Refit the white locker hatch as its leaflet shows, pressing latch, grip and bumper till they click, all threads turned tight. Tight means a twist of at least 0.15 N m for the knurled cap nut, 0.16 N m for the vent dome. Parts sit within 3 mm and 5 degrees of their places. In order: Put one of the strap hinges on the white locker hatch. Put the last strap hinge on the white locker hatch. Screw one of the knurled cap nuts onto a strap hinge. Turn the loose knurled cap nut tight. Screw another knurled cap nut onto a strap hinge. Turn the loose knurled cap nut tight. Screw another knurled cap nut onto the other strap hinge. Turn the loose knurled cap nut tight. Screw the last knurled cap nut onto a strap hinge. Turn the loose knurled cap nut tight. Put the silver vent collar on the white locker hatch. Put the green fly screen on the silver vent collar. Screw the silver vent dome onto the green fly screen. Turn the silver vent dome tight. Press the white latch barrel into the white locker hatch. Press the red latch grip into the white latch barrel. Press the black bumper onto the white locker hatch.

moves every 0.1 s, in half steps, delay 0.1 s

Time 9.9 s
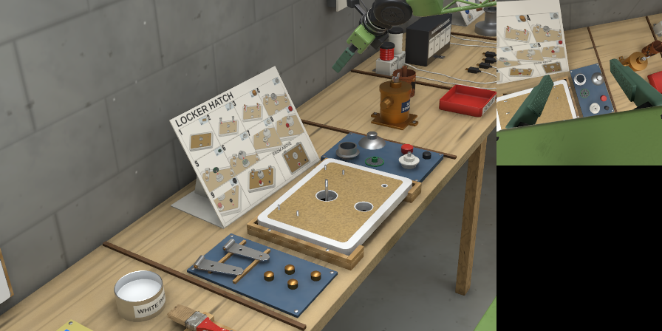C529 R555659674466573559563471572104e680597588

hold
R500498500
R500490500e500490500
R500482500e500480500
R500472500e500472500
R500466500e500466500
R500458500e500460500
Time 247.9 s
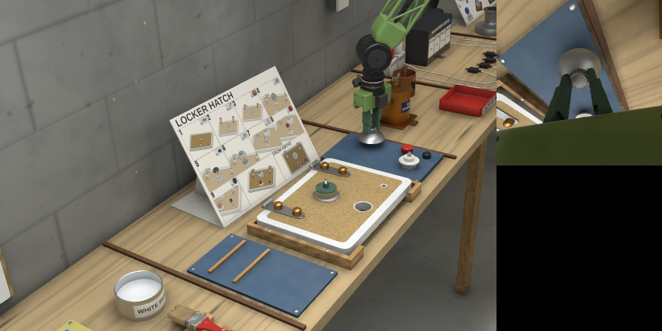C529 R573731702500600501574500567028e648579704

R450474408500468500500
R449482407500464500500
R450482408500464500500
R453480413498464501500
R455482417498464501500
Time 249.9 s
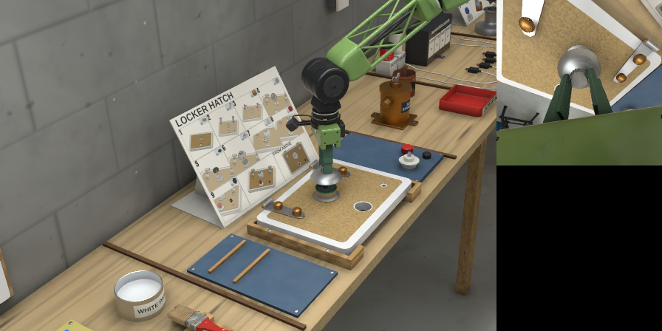C529 R535718626500600500486500599028e634607663

hold
hold
R500502500500498500500
R498506501
R498510501
R500510500
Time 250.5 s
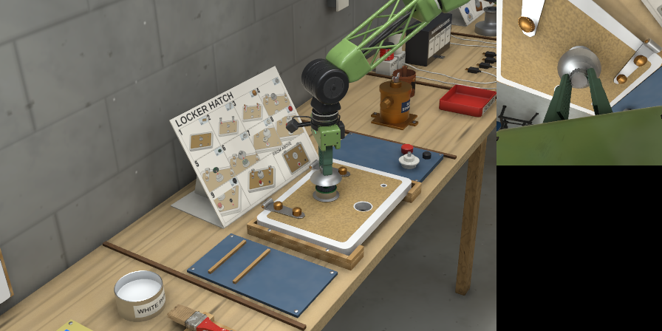C529 R535719626500600500485500599028e633607663

R500510500
R500510500
R500512500
R500512500
R500508500
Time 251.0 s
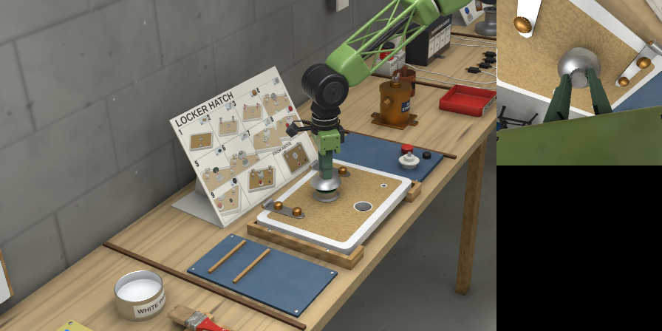C529 R535722626500600500485500599029e632608662

R500504500
hold
hold
R500502500500534500500
R500502500500568500500
R500502500500580500500
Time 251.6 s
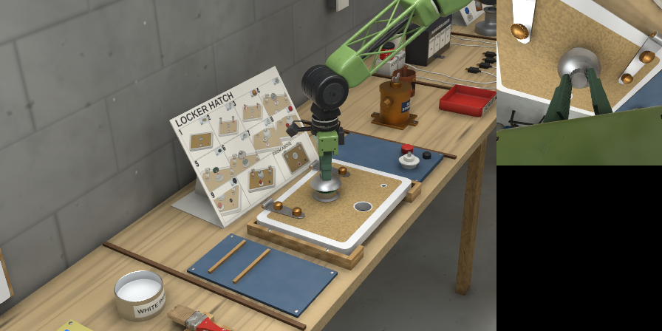C529 R535722626500600500509500600028e632609662

R500502500500580500500
R500502500500580500500
R500502500500580500500
R499502498500580500500
R499502498500580500500
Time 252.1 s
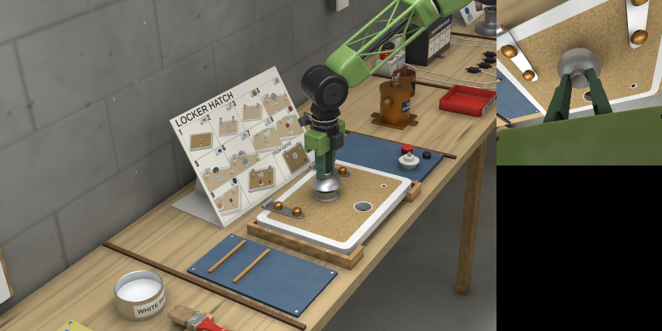C529 R535722626500600500575500566028e632609662

R499502498500582500500
R500502500500582500500
R499502498500580500500
R499502498500580500500
R499502498500580500500
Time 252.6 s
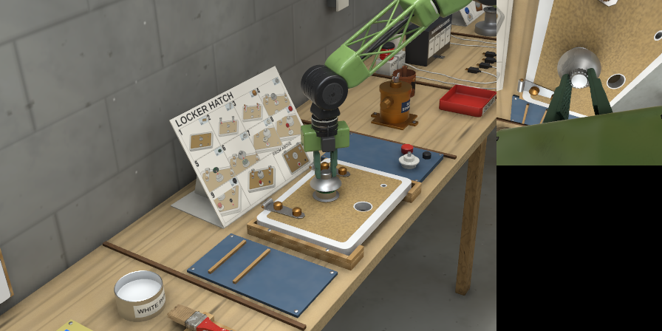C529 R535722626500600500600500497028e632609662

R499502498501580502500
R499502498501580502500
R499502498500582500500
R499502498500582500500
R499502498500580500500
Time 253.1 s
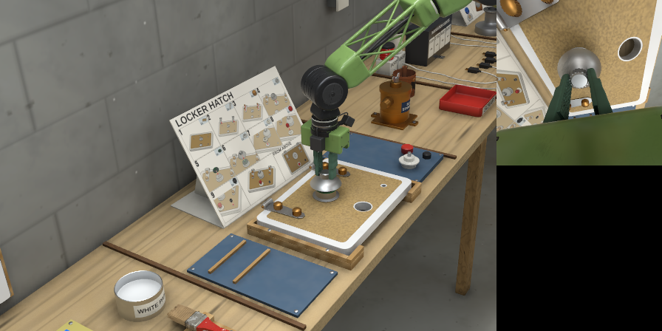C529 R535722626501600500570500429028e632609662

R499502498500580500500
R499502498500580500500
R499502498500580500500
R499502498500580500500
R497502499500582500500
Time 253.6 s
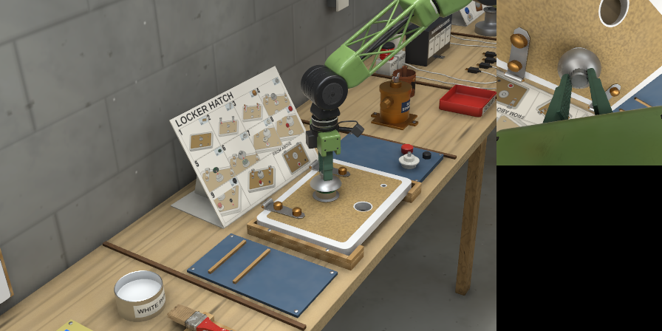C529 R535723626501600500503500400028e632609663

R497502499500582500500
R497502499501580502500
R499502498501580502500
R499502498500580500500
R499502498500580500500
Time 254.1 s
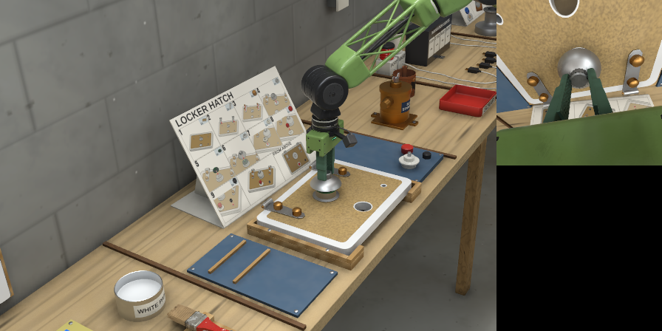C529 R535723626500600500433500425028e632609662

R498502501500582500500
R498502501500582500500
R500504500500580500500
R499504498500580500500
R500504500500580500500
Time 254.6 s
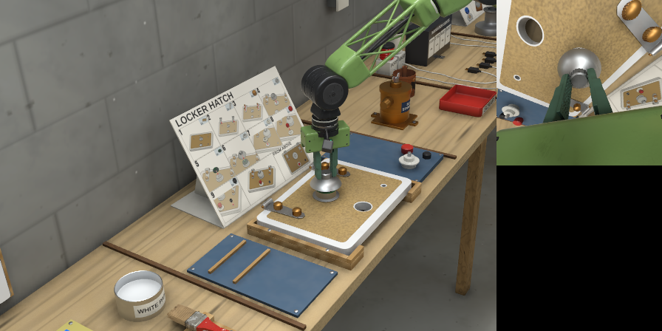C529 R535723626500600500400500492028e632609662

R500504500500580500500
R500504500500580500500
R500504500500582500500
R500504500500582500500
R500504500500580500500
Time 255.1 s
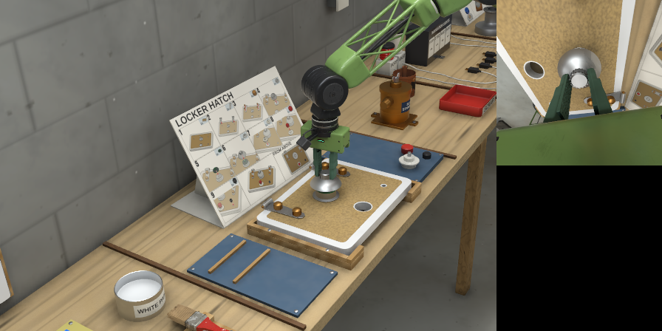C529 R535723626500600500422500563028e632609663

R500504500500574500510
R500504500500548500507
hold
hold
hold
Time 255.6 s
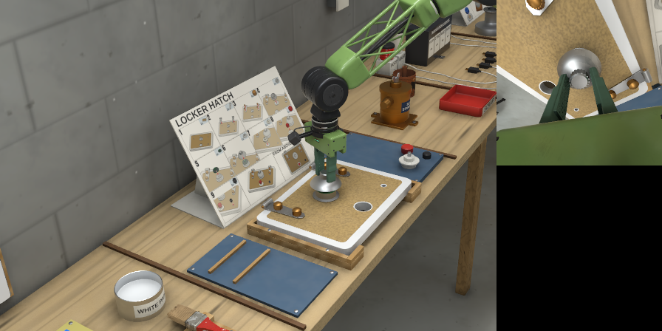C529 R535723626500600500449500586035e632609662

hold
R500500500500466500500
R500500500500430500500
R500500500500418500500
R500500500500418500500
R500500500500418500500
